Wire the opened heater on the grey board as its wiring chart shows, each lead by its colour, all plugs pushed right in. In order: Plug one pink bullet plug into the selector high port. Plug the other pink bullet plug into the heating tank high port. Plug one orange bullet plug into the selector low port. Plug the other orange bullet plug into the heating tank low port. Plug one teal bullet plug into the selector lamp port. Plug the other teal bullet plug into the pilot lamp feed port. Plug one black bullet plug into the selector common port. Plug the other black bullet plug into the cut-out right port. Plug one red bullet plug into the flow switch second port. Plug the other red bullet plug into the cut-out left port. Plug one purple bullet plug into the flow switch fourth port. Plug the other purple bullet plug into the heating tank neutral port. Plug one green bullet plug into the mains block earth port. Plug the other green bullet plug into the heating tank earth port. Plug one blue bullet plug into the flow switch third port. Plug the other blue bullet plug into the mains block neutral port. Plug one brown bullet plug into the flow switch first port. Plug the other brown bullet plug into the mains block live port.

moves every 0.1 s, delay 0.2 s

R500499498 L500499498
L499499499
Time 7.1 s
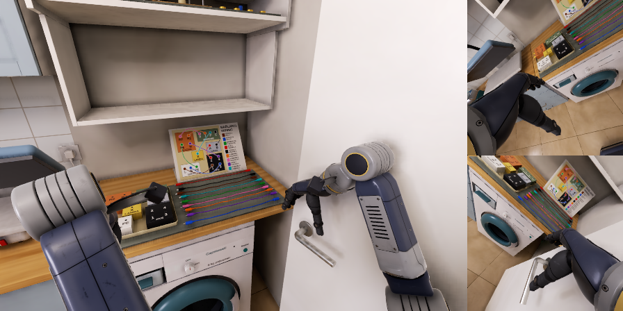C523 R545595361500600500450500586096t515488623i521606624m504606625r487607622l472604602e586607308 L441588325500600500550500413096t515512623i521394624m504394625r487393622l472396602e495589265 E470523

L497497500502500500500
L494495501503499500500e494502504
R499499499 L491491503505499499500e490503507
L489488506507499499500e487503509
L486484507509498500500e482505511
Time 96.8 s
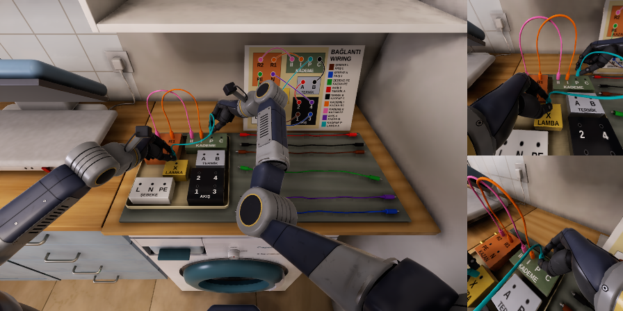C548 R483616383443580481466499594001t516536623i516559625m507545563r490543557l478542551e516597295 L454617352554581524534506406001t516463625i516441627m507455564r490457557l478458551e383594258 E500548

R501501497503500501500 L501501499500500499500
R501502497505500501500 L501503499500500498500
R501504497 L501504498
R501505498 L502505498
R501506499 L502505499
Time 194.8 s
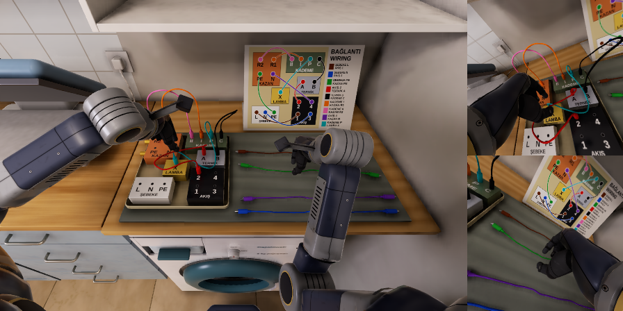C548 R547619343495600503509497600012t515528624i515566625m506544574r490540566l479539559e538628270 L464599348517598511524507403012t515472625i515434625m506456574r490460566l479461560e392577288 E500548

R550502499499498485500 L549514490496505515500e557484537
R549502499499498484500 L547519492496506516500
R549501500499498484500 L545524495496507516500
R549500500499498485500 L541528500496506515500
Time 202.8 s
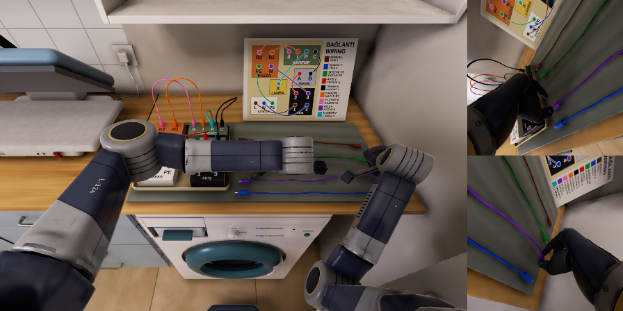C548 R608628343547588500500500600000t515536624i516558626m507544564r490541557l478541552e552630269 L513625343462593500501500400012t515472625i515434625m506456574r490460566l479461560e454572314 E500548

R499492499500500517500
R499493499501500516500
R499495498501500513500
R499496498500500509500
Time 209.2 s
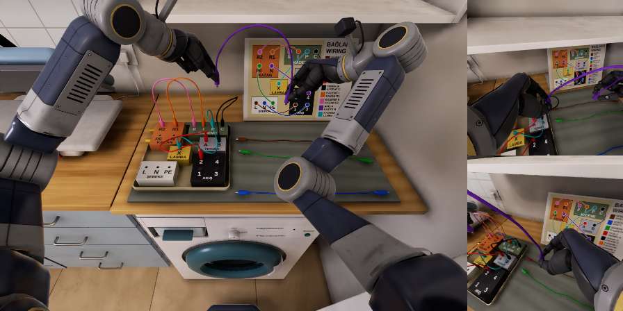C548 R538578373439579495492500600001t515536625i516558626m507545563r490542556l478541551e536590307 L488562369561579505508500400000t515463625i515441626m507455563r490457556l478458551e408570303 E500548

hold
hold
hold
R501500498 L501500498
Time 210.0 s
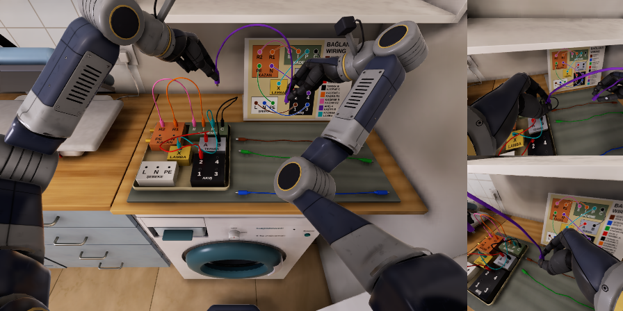C548 R539578373439579496492499600001t515536625i516558626m507545563r490542556l478541551e536590307 L489562369562579505508500400000t515463625i515441626m507455563r490457556l478458551e408571303 E500548

R492505500500501500500t502515495r500501499 L494506501500499500500t502485495i502515495
R482512502500502500500t503516495i503485495 L488514503i503516494
R470520504500503499500t503516494 L480523506500497500500t502484494
R463526505500504499500 L473530509500495500500e487522485
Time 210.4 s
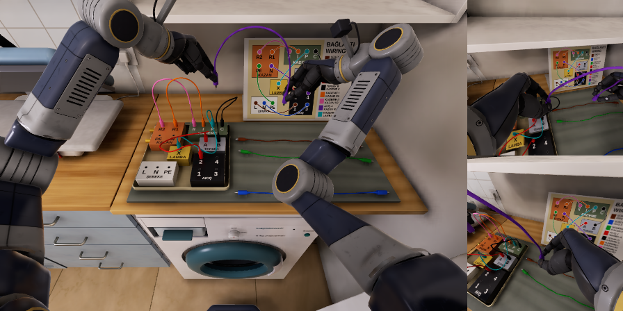C548 R536580373439579496493500600001t515536624i516558626m507545563r490543556l478542551e534591306 L487564369561579505509500400000t515462624i515440627m507455563r490457556l478458551e407571303 E500548

R460529502500505500500 L470534509500494500500e486524482
R459531497501506500500t502515495i501483494 L470536508501493500500e488525481
R460531491501506500500 L471536507501493500500e491526481
R461530485500506500500 L471536507500494500500e493524481
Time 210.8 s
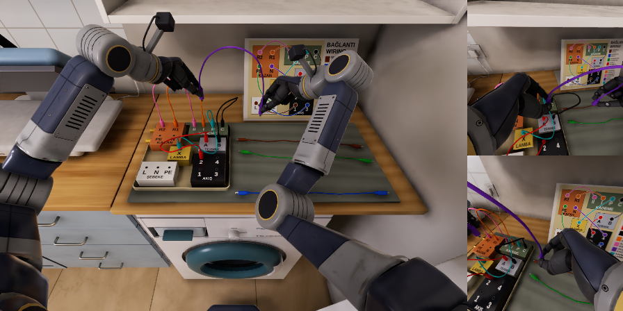C549 R520592375439579500500500600000t515537624i517559627m507545563r490543556l478542551e526600298 L475578374561579510516500401000t515462624i516440626m507455563r490457556l478458551e403581297 E500548

R463527477500507499500 L471536508500494500500e494522481
R464524472500507499500 L470536508500494500500
R466520471500507500500 L470536508500494500500
R469517473500506500500 L471534509500494500500
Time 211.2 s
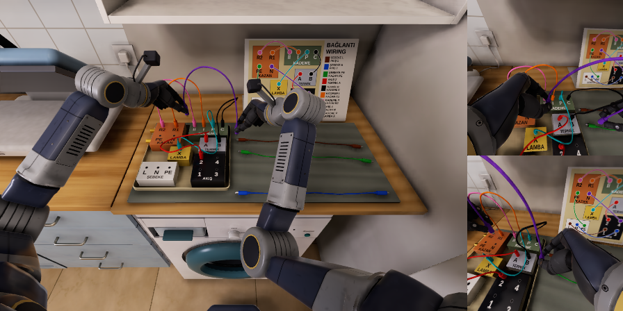C548 R504604369440580506509499600000t515537624i516559626m507545563r490543556l478542551e518612282 L463593378560578516525500403000t515462624i516440626m507455563r490457556l478458551e399592288 E500548

R479513482500504500500 L476532508500495501500t503482493i503520493
R490510491500502500500 L482529506t503479492i503523491e501511491
R495510496i503484494 L489523505t503480492i503521492e500507493
R497511498 L496516502501499500500t503485494i503516494m500500499e501506496
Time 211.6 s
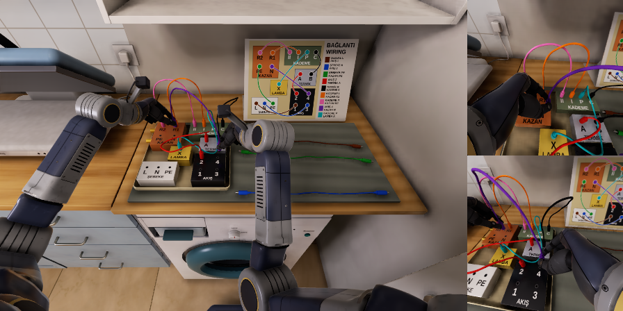C548 R491613359441580511518499598000t515537624i516559626m507545563r490543556l478542551e517621267 L450610383558578520533500406000t515462624i516440626m507455563r490457556l478458551e399601281 E500548

R499508498 L499508500
hold
hold
hold
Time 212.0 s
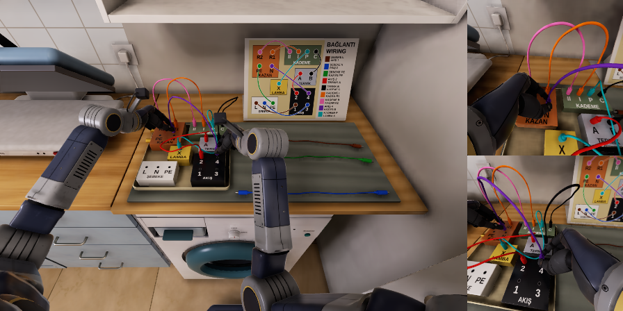C548 R489616358441580511518499598000t515537624i516559626m507545563r490543556l478542551e518623264 L447617384558578521534501406000t516462624i517441626m507455562r490457556l478458551e399603278 E500548

hold
hold
L502498499
hold
L501498499
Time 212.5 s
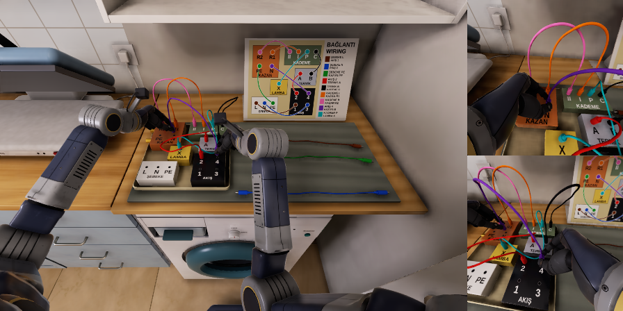C548 R489616358441580511518499598000t515537624i516559626m507545563r490543556l478542551e518623264 L447616384558578522534501406000t516463624i517441626m507455562r490457556l478458551e399603278 E500548

hold
R501499499
hold
R502500499501500500500t502514495i502486495 L501500498500500501500t501486495i501514495
R502501498503500500500t502512496i502487496 L501501498499500503500t501487496i501513496
R501502497503500500500i502488496 L500502498t501488496i501512496
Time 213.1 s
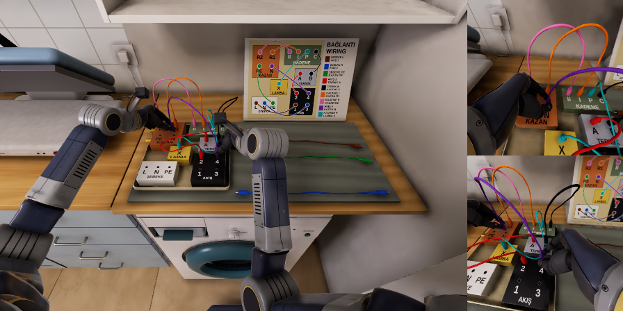C548 R489616358441580511518499598000t515537624i516559626m507545563r490543556l478542551e518623264 L447616384558578522534501406000t516463624i517441626m507455562r490457556l478458551e399603278 E500548

R501503498t501511496i501489496 L501504498500500501500t502489497i502511497
R501504499t501510497 L501505498
R501505499 L501505499t502490497
R501505499i502489497 L500505499t501490497m500500501
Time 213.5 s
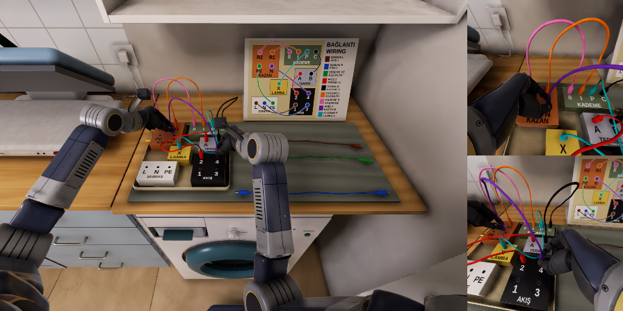C548 R489617358441580514518496598000t516537624i516559626m507545563r490543556l478542551e520624262 L447618384556580521534501406000t515463624i516440626m507455562r490457556l478458551e399603278 E500548

R501505499t501510497i501490497 L501505498i501512496
Rt501512496i502488496 Lt501488496i502514495
Rt501513496i502486496 L502504499t501486495i502515495
Rt501515495i503485495 Lt501484494i503516494
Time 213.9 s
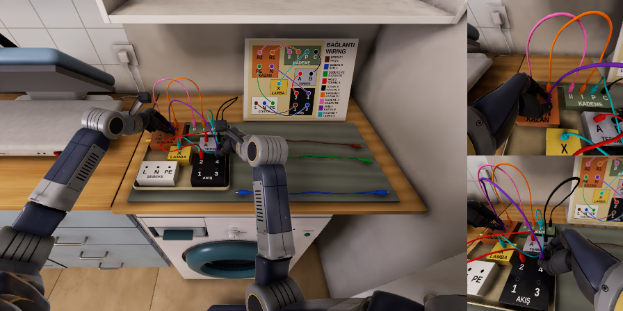C548 R489619359441580514518496598001t516536624i516559626m507545563r490543556l478542551e520625261 L447619384556580522534502406000t516462624i516440627m507455563r490457556l478458551e399604278 E500548

Rt501516494i503483494 Lt501483494i503518494
Rt500517494i503481493 Lt501481493i503519493
Rt501518493i503480492 Lt501482493
Li501520492
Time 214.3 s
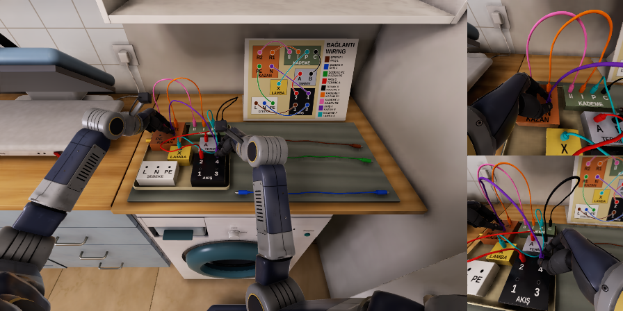C548 R489619359441580514518496598000t516537624i516559626m507545563r490543556l478542551e520625262 L447619384556580522534502406000t517462624i517440626m507455563r490457556l478458551e399605278 E500548

Rt501521492i504477491 Lt501479491i502523490
R500501499t502529486i505469485 L502501499t502471486i504531485
Rt503530486i505468484 Lt503470485i507532484
R501505499t503531485 L502505498t503469485
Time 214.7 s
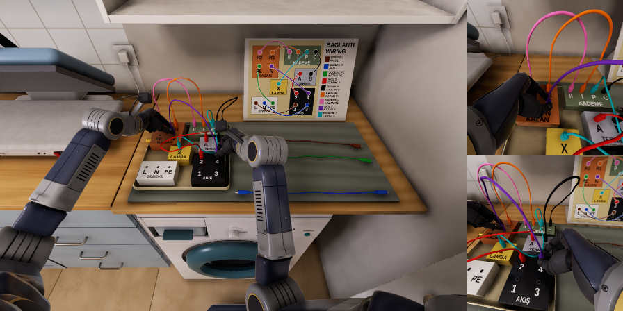C548 R489619359441580514518496598000t516537624i517558626m507545563r490543556l478542551e520625262 L447619384556580522534502406000t516462624i515441626m507455563r490457556l478458551e399605278 E500548

R501510498e501501495 L502509498i506532484
R501513498 L502513497
R500515499 L502515498
R500515499 L503515499
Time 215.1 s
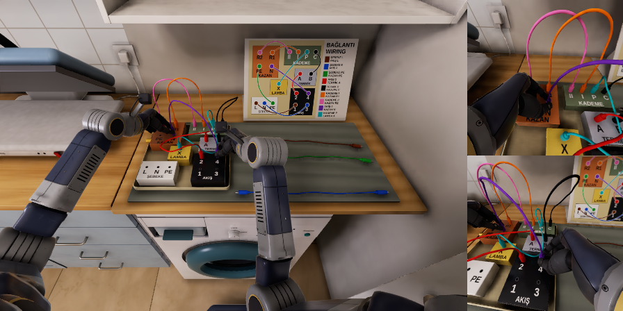C548 R489620359441579515518495598000t517538624i516558626m507545563r490543556l478542551e520626261 L447620384556580522534502406000t517461624i516441626m507455563r490457556l478458551e400605278 E500548

Rt501529486 Lt501470485
L502511498
R500510499 L502510498
R500505499 L502506499
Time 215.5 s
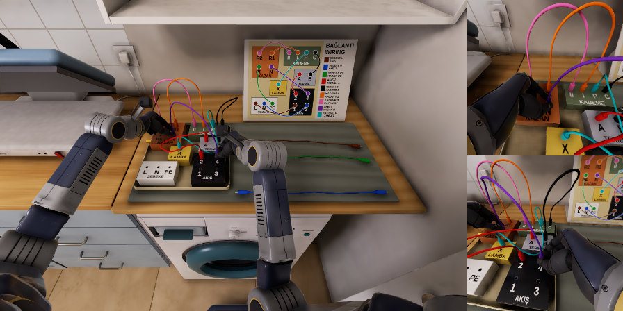C548 R489622359440579516518494598000t517538624i516558626m507545563r490543556l478542551e521626260 L446622385556579523534503406000t517461624i516441626m507455563r490457556l478458551e400606278 E500548

R500501500 L502501499
R500500500 L502501499
hold
hold
